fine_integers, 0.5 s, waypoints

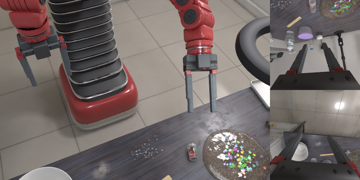R 667 -252 248, 0 0 -100, 0 100 0, 80. L 887 79 199, 75 -30 -59, 37 93 0, 47. Camera 1181 -240 750, -59 26 -77, 40 91 0
66657,-25220,24793,-12,-31389,7,8000,88661,7906,19904,4154,21671,-2132,4700

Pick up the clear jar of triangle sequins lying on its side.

66635,-25200,11755,-11,-31403,9,8000,88631,7930,6839,4154,21674,-2132,4700
